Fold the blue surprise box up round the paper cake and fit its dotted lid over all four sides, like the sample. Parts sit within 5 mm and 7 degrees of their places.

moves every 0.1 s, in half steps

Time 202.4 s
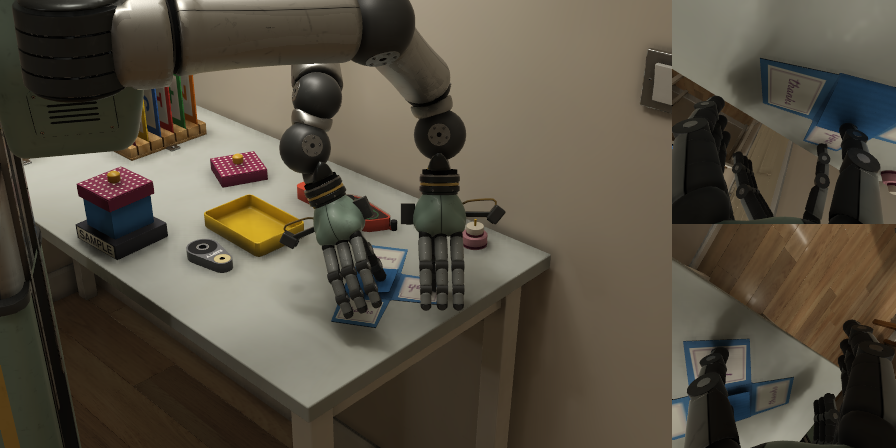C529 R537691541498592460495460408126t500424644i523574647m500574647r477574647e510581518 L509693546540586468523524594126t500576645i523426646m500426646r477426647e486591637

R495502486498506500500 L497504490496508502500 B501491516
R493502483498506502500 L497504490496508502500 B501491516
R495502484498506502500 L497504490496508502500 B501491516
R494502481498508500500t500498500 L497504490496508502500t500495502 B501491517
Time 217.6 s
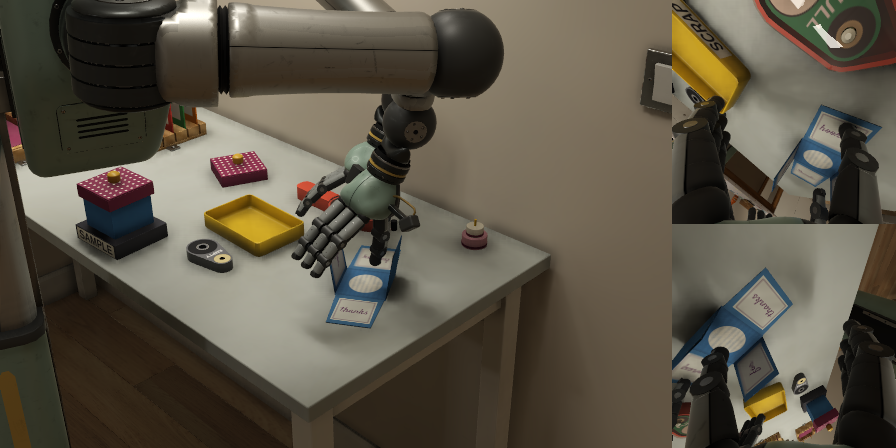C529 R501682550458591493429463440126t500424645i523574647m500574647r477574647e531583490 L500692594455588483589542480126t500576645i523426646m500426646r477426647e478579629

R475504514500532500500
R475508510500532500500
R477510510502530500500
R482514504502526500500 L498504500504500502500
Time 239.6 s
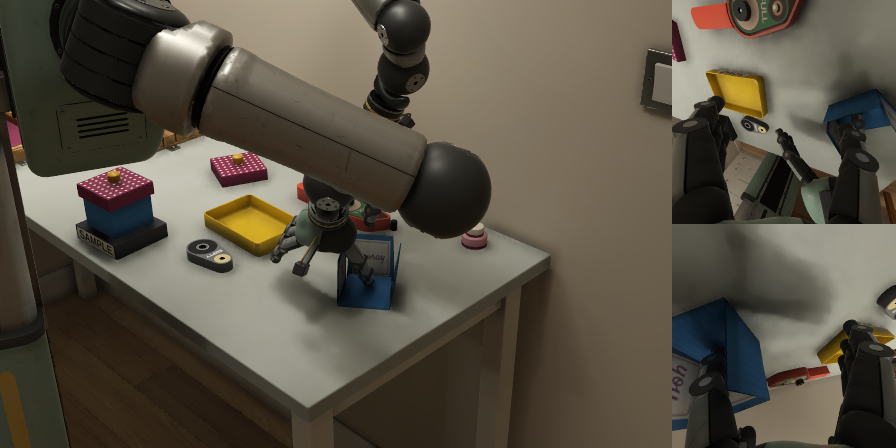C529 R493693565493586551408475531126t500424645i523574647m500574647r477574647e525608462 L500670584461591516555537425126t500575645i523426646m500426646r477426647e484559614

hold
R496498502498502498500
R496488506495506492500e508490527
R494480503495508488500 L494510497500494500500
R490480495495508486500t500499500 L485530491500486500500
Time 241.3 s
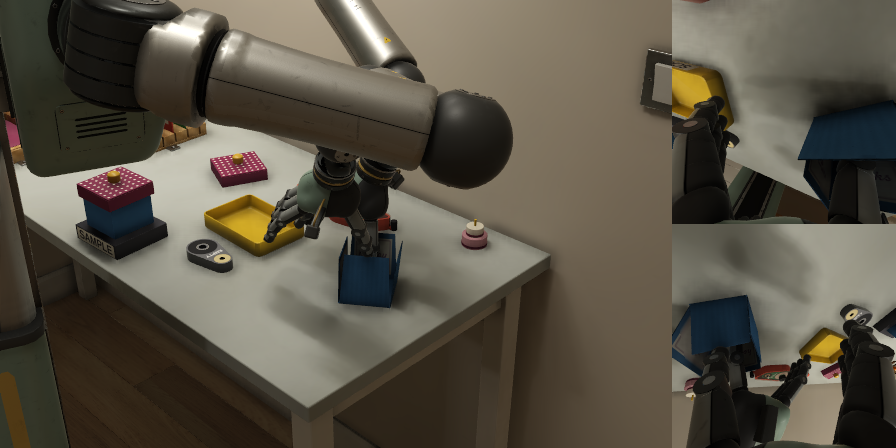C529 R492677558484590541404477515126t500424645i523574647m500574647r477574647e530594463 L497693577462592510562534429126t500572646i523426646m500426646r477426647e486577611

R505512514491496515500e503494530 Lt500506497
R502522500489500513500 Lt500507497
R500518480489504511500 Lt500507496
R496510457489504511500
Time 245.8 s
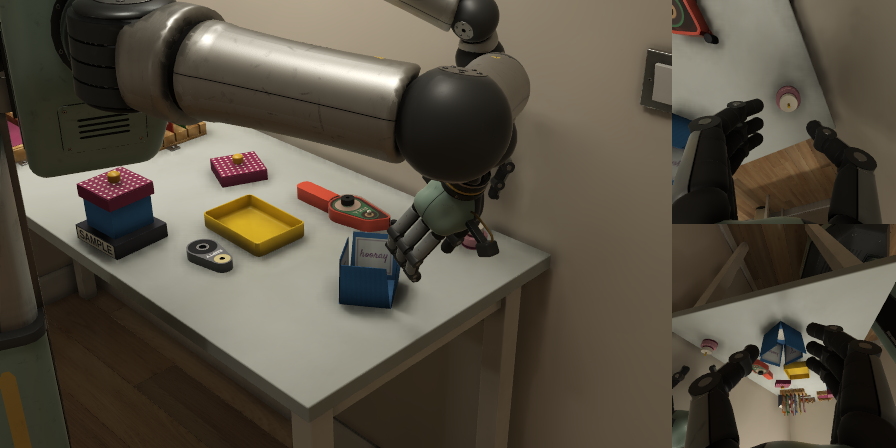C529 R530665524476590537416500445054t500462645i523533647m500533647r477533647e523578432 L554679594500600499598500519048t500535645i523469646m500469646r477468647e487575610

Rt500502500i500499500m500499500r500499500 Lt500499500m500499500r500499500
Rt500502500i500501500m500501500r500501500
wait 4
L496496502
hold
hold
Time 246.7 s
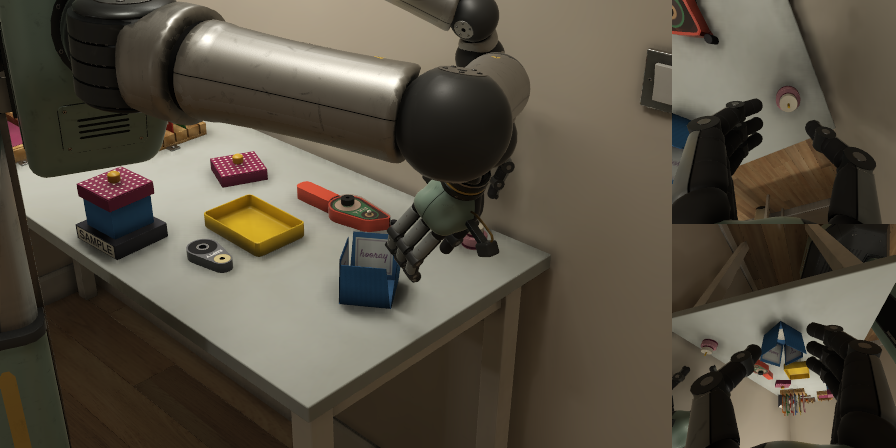C529 R530665524476590537416500445053t500464645i523534647m500534647r477534647e523578432 L554679594500600499598500519049t500535645i523467647m500468647r477467647e487574610

hold
L500532504
L503562508502500500500
L503566506
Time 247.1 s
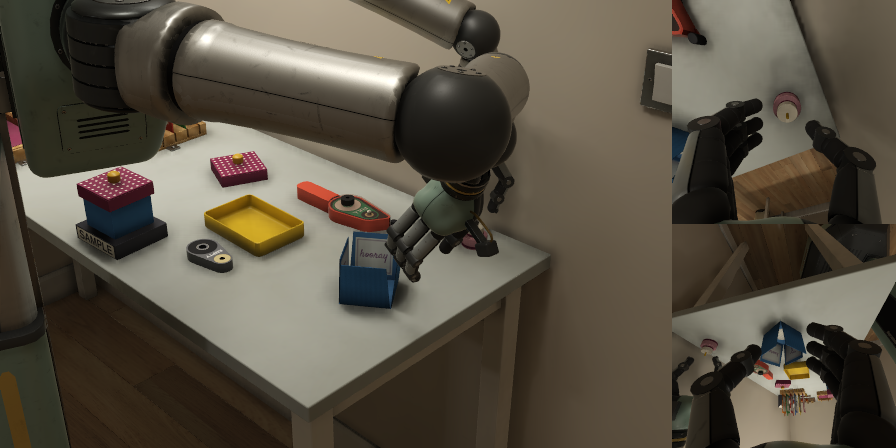C529 R530665524476590537416500445053t500464645i523534647m500534647r477534647e523578432 L555688595500600500598500519049t500535645i523467647m500468647r477467647e488580607

L502550502
L496536502
L494522501
L494510501
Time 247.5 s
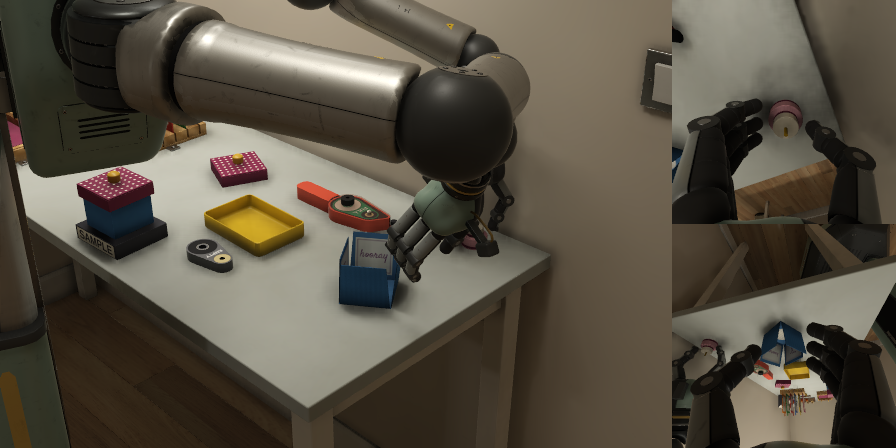C529 R530665524476590537416500445053t500464645i523534647m500534647r477534647e523577432 L555695595500600500598500519049t500535645i523467647m500468647r477467647e488587602

hold
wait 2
Lt500496500i500504500m500503500r500504500
Lt500493500i500507500m500507500r500507500
Lt500490500i500510500m500510500r500511500
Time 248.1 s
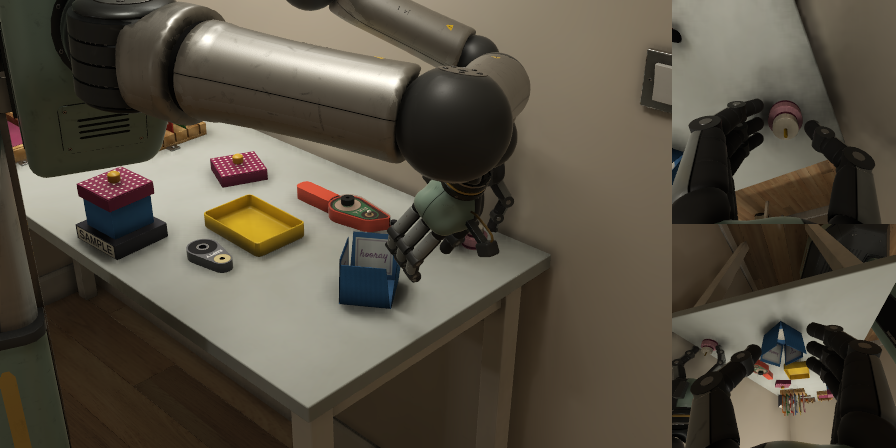C529 R530665524476590537416500445053t500464645i523534647m500534647r477534647e523578432 L556695595500600500598500519045t500532645i523470647m500470647r477469647e488588602

Lt500488500i500511500m500512500r500512500
Lt500497500i500501500m500501500r500502500
Lt500493498i500503499m500503499r500503499
Lt500499500i500502500m500501500r500503500
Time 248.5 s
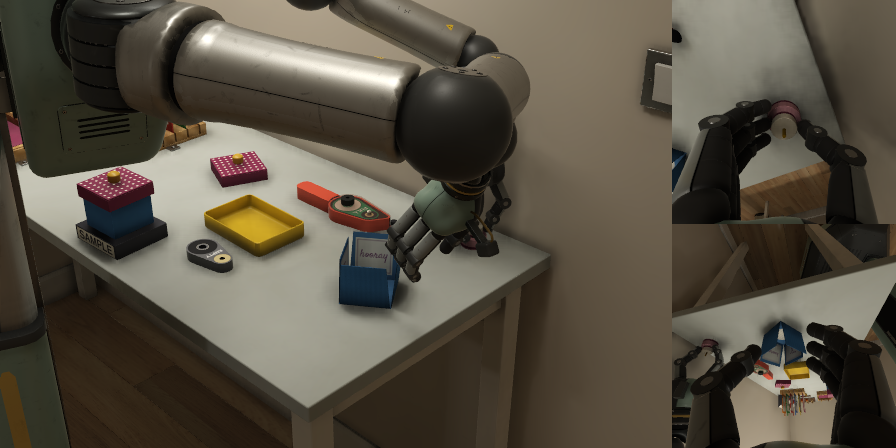C529 R530665524476590537416500445053t500464645i523534647m500534647r477534647e523578432 L556695595500600500598500519030t500525645i523477647m500477647r477478647e488587602

Lt500499500i500501500m500501500r500501500
Lt500496499i500502500m500502500r500502500
Lt500492498i500503499m500504499r500503499
Lt500490497i500504499m500505499r500504499
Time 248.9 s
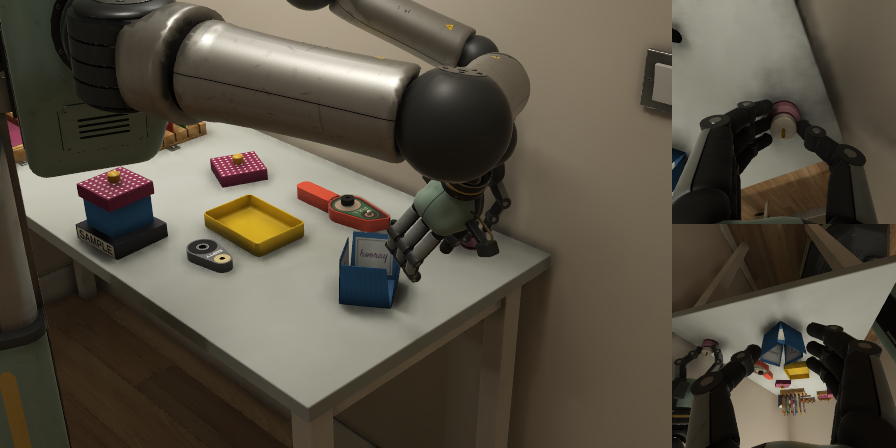C529 R530665524476590537416500445053t500464645i523534647m500534647r477534647e523578432 L555695595500600500598500519027t500522645i523479646m500477647r477480647e488587602

Lt500492498
Lt500492498i500503499m500509498r500504499
Lm500510497
Li500502499
Li500502500m500511497
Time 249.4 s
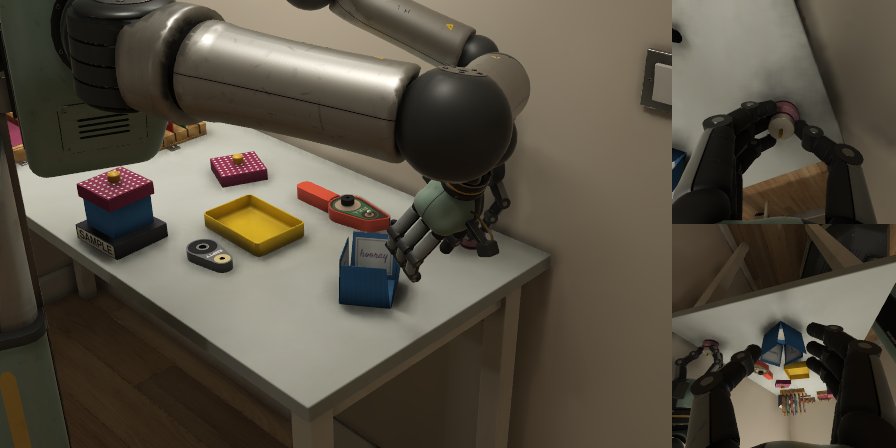C529 R530665524476590537416500445053t500464645i523534647m500534647r477534647e523578432 L556695595500600500598500519026t500519644i523484645m500476647r477485645e488587602

Lr500501500
L494484499
L490456495
L481430484500504500500
L465416467500508500500
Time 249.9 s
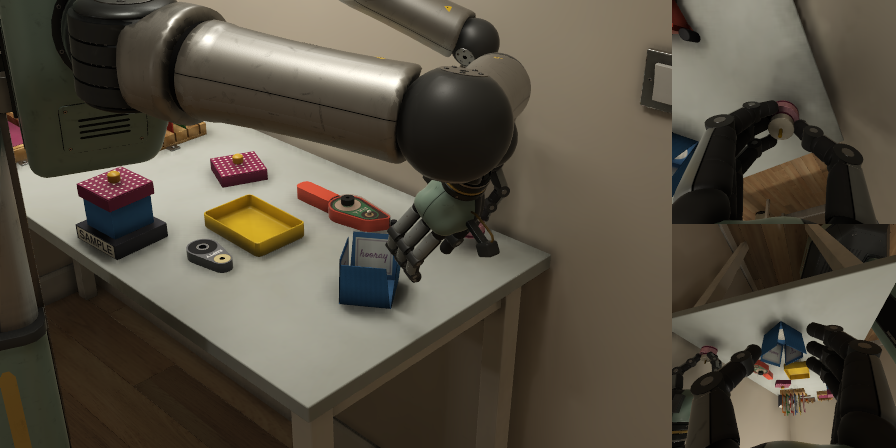C529 R530665525476590537416500445053t500464645i523534647m500534647r477534647e523578432 L554687593500600500598500518026t500519644i523485645m500476647r477486645e487580608

L452416452500512500500
L443426443500514500500
L433440436498518502500
L425452433498520502500
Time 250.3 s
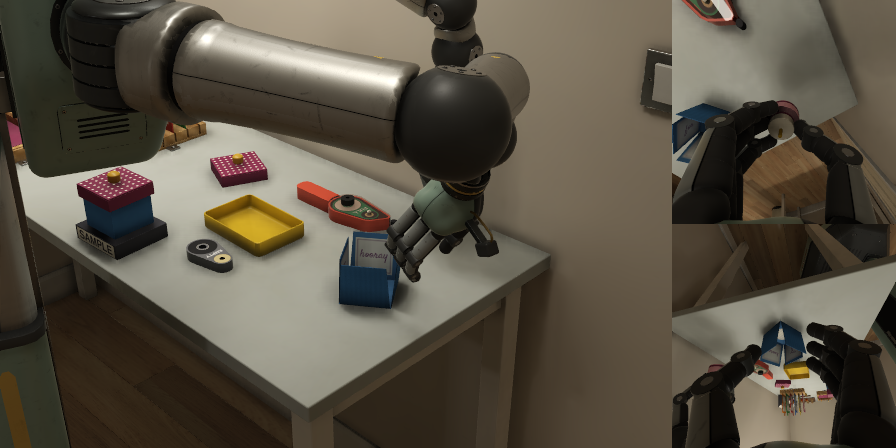C529 R530665524476590537416500445053t500464645i523534647m500534647r477534647e523578432 L542670581501600500600499507026t500519644i523485645m500476647r477486645e484566617

L419462435500520502500
L413472436500520502500
L409482438500522500500
L404496444500524500500
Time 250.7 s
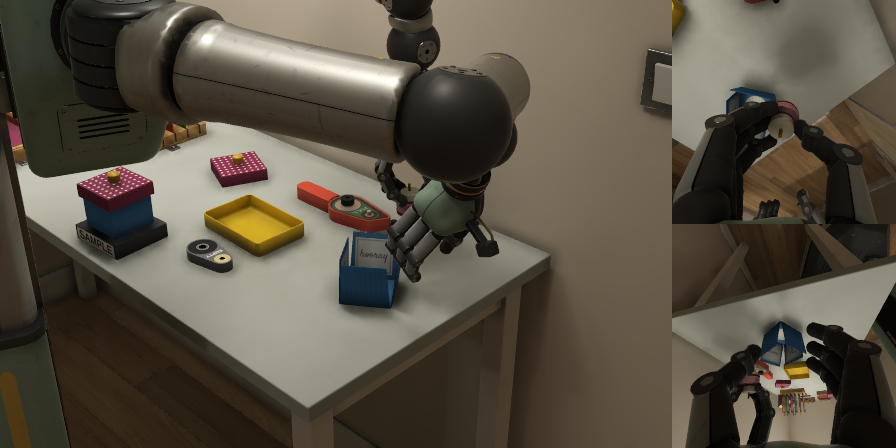C529 R530665524476590537416500445053t500464645i523534647m500534647r477534647e523578432 L524664567501600500600499491026t500519644i523485645m500476647r477486645e481561621

L412512452500522502500
L431524466500516502500
L456524478498510502500m500512497
L481510492
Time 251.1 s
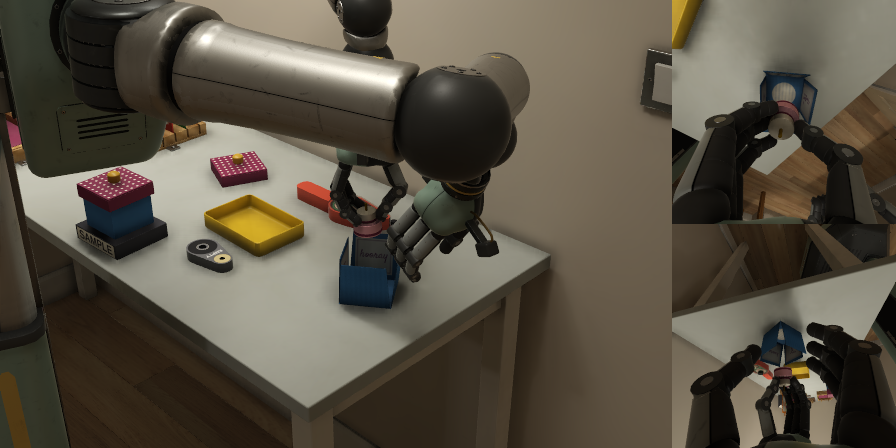C529 R530665524476590537416500445053t500464645i523534647m500534647r477534647e523578432 L509668559501600500598499478026t500519644i523485645m500476647r477486645e482564621

hold
L498498502
hold
hold
R498498500 Lt500495499m500512496
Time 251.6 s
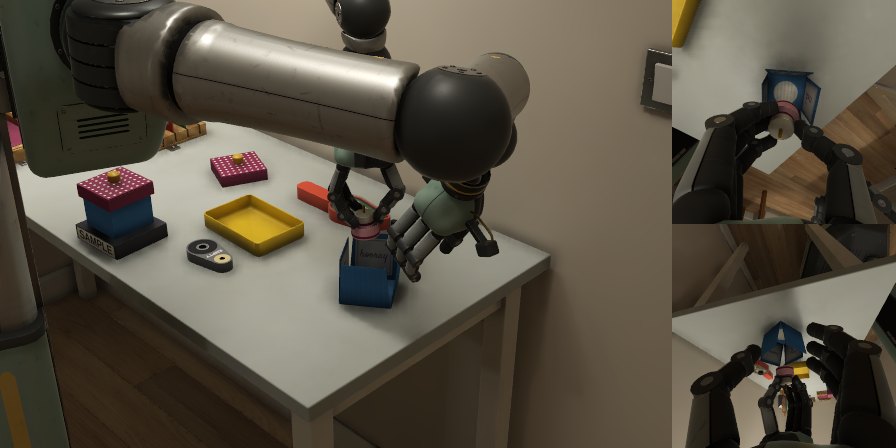C529 R530665524476590537416500445053t500464645i523534647m500534647r477534647e523578432 L508668559500600500598500478026t500519644i523485645m500476648r477486645e482564621

hold
L498500502
hold
hold
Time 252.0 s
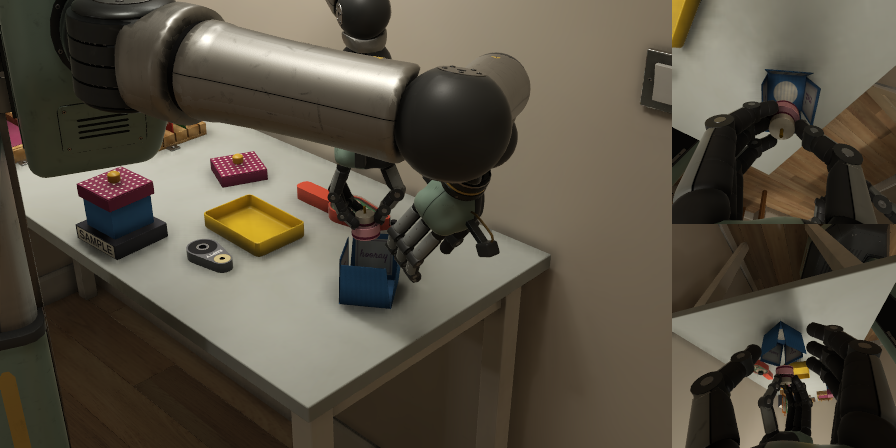C529 R530665524476590537416500445053t500464645i523534647m500534647r477534647e523578432 L508668559500600499598500478026t500520645i523485645m500476647r477486645e482564621

hold
L504518500
L508540499502500498500t500495499
L504556500
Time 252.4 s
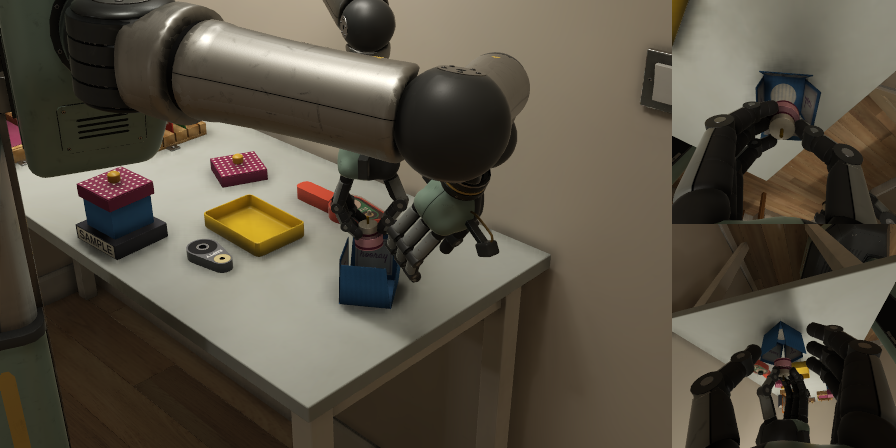C529 R530665524476590537416500445053t500464645i523534647m500534647r477534647e523578432 L510674559500600500598500478026t500520645i523485645m500477647r477486645e483567620

L500562500
L500564502
L498560502i500499500m500510497
L496552502500500500500r500499500
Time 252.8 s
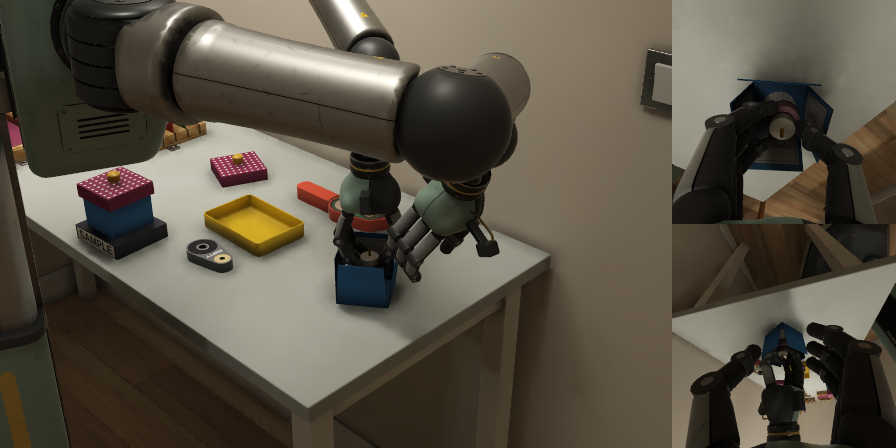C529 R530665524476590537416500445053t500464645i523534647m500534647r477534647e523578432 L510688559500600500598500478026t500520645i523484645m500477647r477486645e484577617

L498540502
L498522502t500496498
hold
L498498502
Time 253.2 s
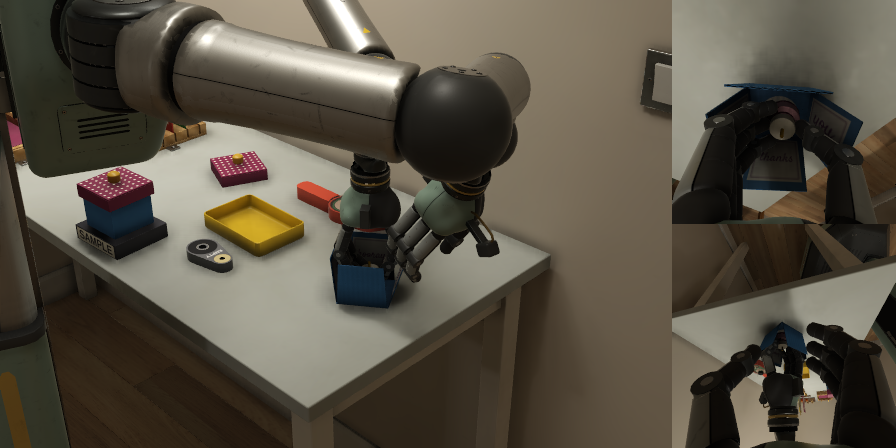C529 R530665524476590537416500445053t500464645i523534647m500534647r477534647e523577432 L510693559500600501598500478026t500521645i523484645m500477647r477485645e484581616

L498498502t500493498i500501500m500511497r500501500
Lt500492498m500512497r500502500
L498502500i500502500
L498506500m500512496
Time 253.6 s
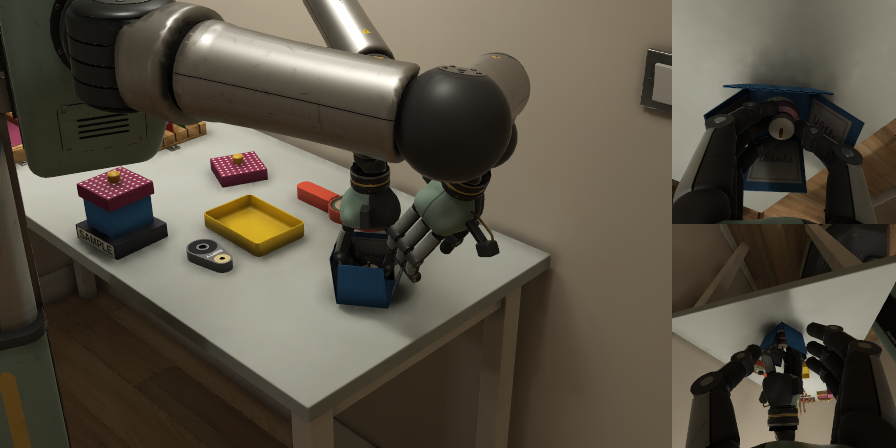C529 R530665524476590537416500445053t500464645i523534647m500534647r477534647e523578432 L510693559500600500598500478026t500520645i523485645m500476647r477486645e484581616

L498508502
L498508502t500495499i500499500m500511497
L496508502t500496499m500510497r500499500
L496496502m500509497
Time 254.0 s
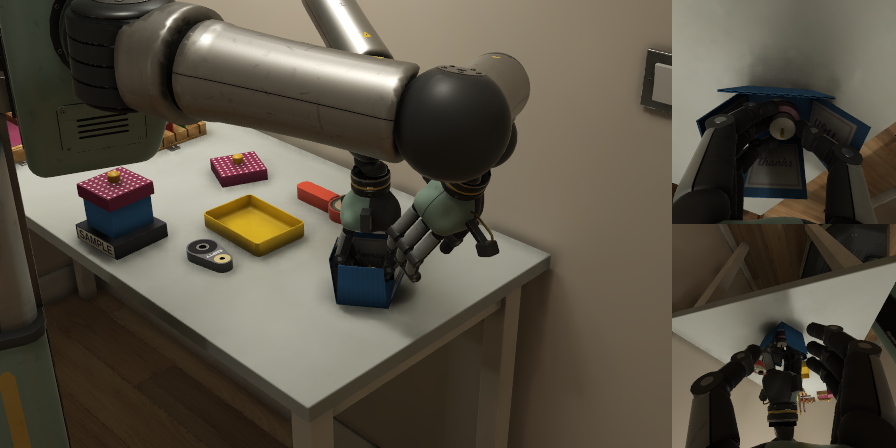C529 R530665524476590537416500445053t500464645i523534647m500534647r477534647e523577432 L510694559500600500598500478026t500520645i523485645m500477647r477487645e484582616

Lm500509498r500498501
hold
L498500500
hold
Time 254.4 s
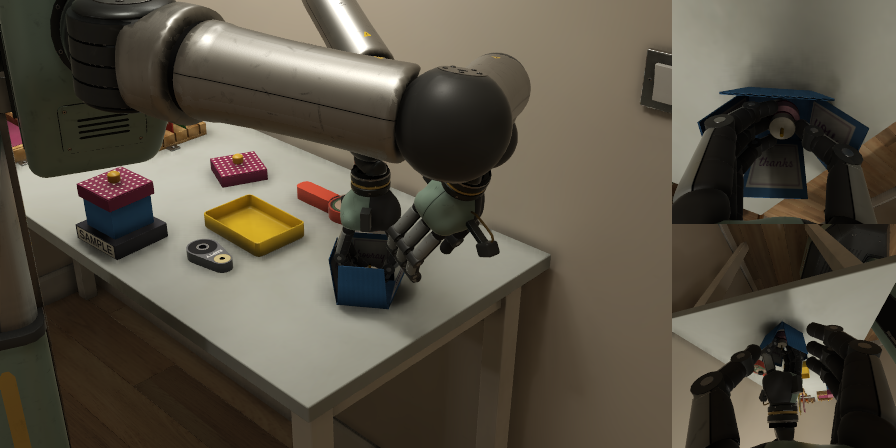C529 R530665524476590537416500445053t500464645i523534647m500534647r477534647e523578432 L510694559500600500598500478026t500520645i523484645m500477647r477485646e484582616

hold
Lt500498500m500505499
Lt500499500m500501500
Lt500501500m500499500
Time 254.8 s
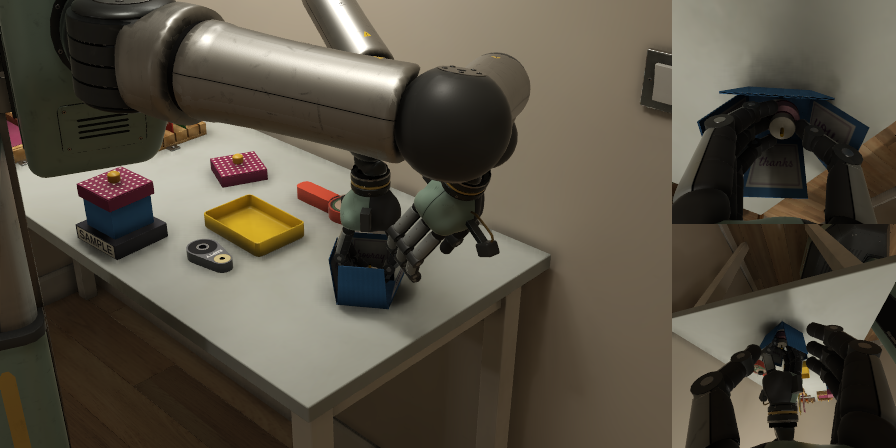C529 R530665524476590537416500445053t500464645i523534647m500534647r477534647e523578432 L510694559500600500598500478027t500521645i523484645m500476648r477485646e484582616

Li500499500r500499500
Lt500501500i500498500m500499500r500498500
Lt500502500i500497500m500498500r500497500
Lt500505500i500495500m500495500r500495500
Lt500508500i500491501m500493500r500489501
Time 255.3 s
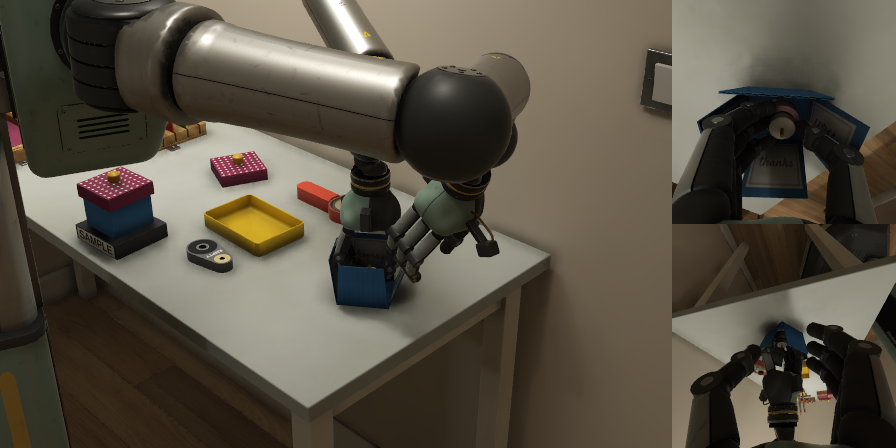C529 R530665524476590537416500445053t500464645i523534647m500534647r477534647e523578432 L510694559500600500598500478030t500522645i523482645m500475648r477483646e484582616

Lt500508499i500490501m500495499r500489500
Lm500498499
Lt500503500m500501499
Lr500498500
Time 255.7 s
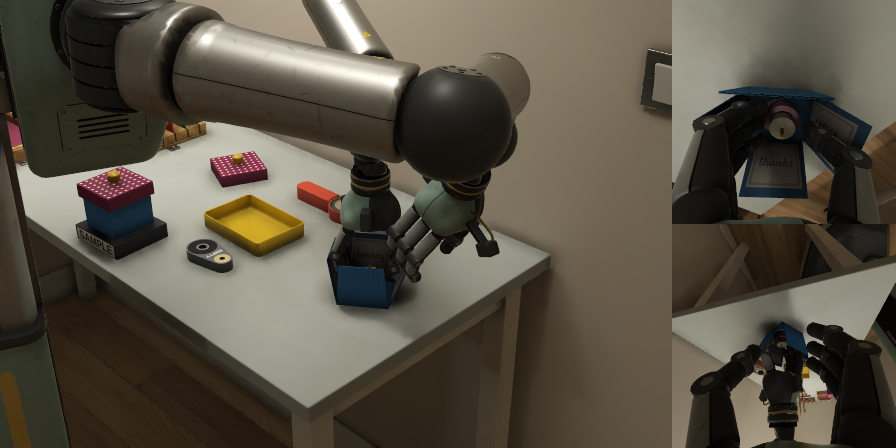C529 R530665524476590537416500445053t500464645i523534647m500534647r477534647e523578432 L510694559500600500598500478043t500530645i523473646m500470647r477472646e484582616

L496488502
L496464500m500501500
L498438500i500499500
L498416502
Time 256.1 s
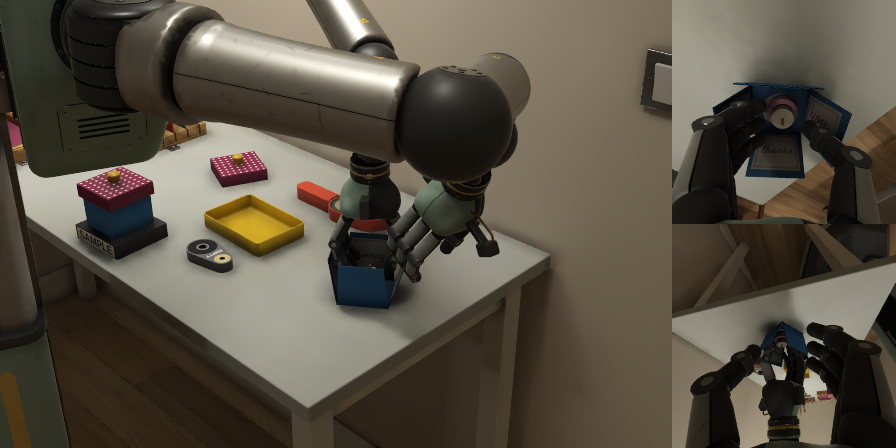C529 R530665524476590537416500445053t500464645i523534647m500534647r477534647e523578432 L510689559501600500598500478042t500531645i523472646m500470647r477472646e484577618

L496402500
L496400500
L496420500
L498458500
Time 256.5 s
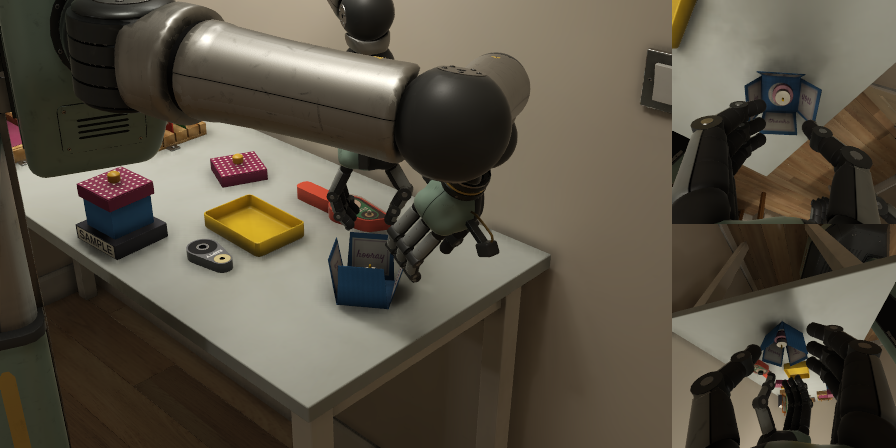C529 R530665524476590537416500445053t500464645i523534647m500534647r477534647e523578432 L510667559501600500598499478042t500531645i523471646m500471647r477472646e482565621

L498490502
hold
hold
hold
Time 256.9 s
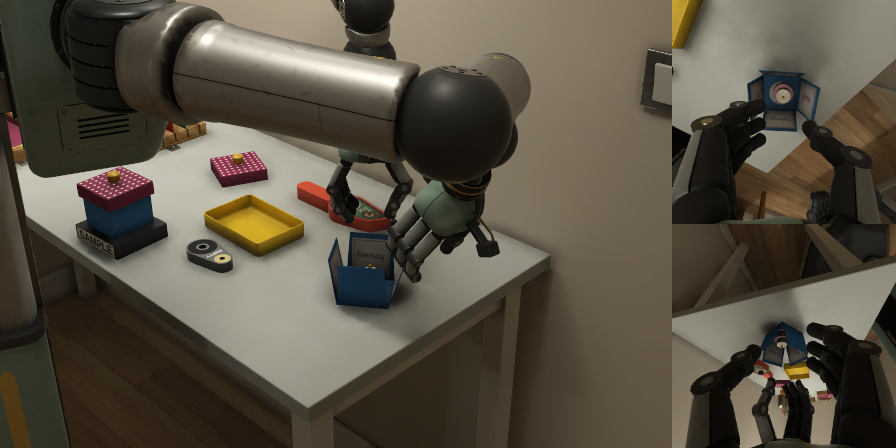C529 R530665524476590537416500445053t500464645i523534647m500534647r477534647e523578432 L510666559500600501598500478042t500531645i523471646m500471647r477472646e482564621

L496532500
L498564502e507540493
L498576502e509542491
L498574502498500500500
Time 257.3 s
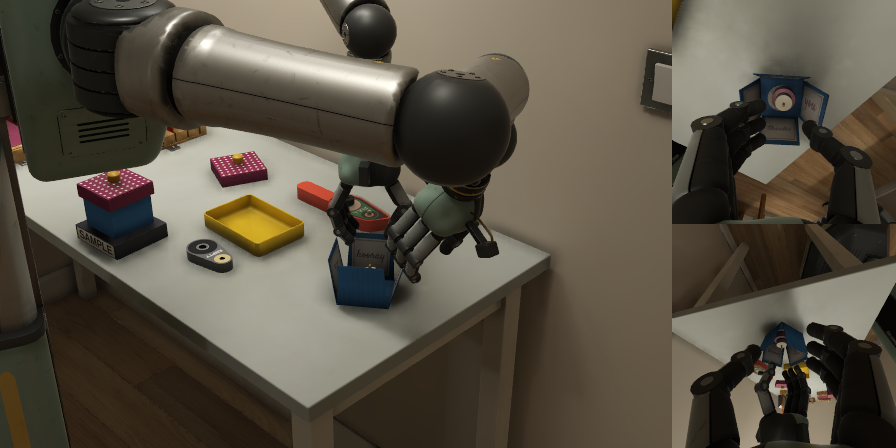C529 R530665524476590537416500445053t500464645i523534647m500534647r477534647e523578432 L510677559500600501598500478042t500531645i523471646m500471647r477472646e483571619

L498572502
L496566502
L498546502
L498526500
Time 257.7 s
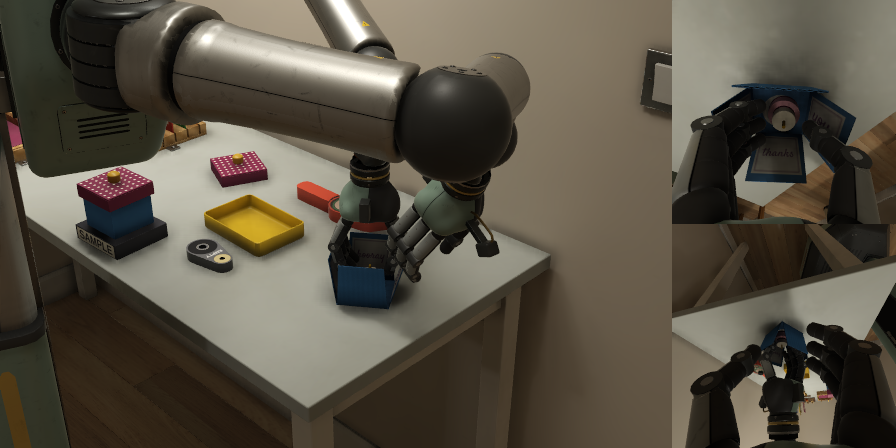C529 R530665524476590537416500445053t500464645i523534647m500534647r477534647e523578432 L510691559500600500598500478042t500531645i523471646m500471647r477472646e484580617

L498512502
L498502502
hold
Lt500498500i500501501m500502500r500501501
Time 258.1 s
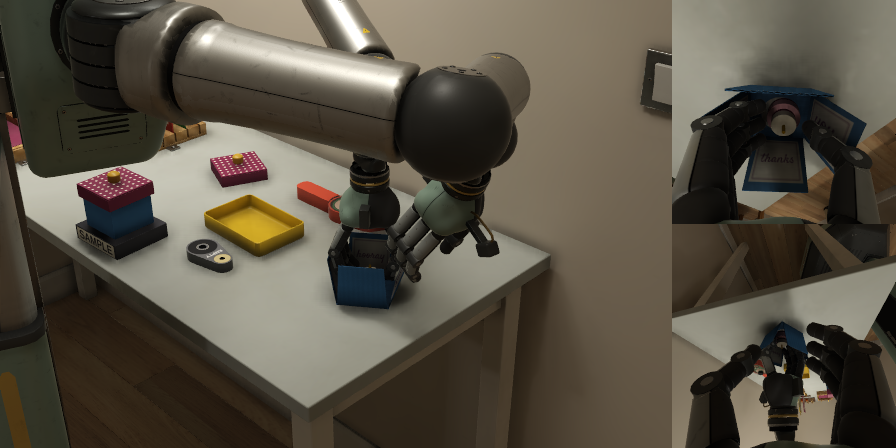C529 R530665524476590537416500445053t500464645i523534647m500534647r477534647e523577432 L509693559500600500598500478042t500531645i523471646m500471647r477472646e484581617

Lt500494500i500504501m500505500r500504501
Lt500491500i500508500m500508500r500508500
Lt500494500i500506500m500505500r500506500
Lt500494500i500506500m500505500r500506500
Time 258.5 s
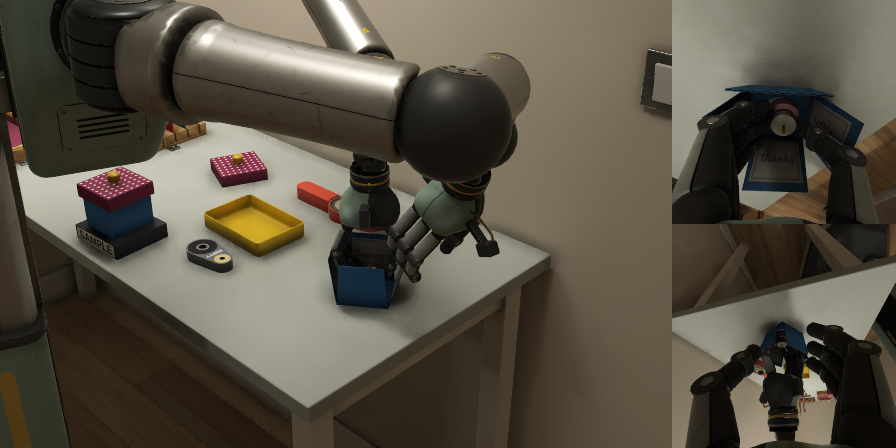C529 R530665524476590537416500445053t500464645i523534647m500534647r477534647e523577432 L510693559500600500598500478030t500524645i523477647m500477647r477477647e484581617

Lt500496500i500505500m500505500r500505500
Lt500496498i500502499m500502499r500502499
Lt500493498i500502499m500504499r500502499
Lt500490496i500503498m500505498r500503498
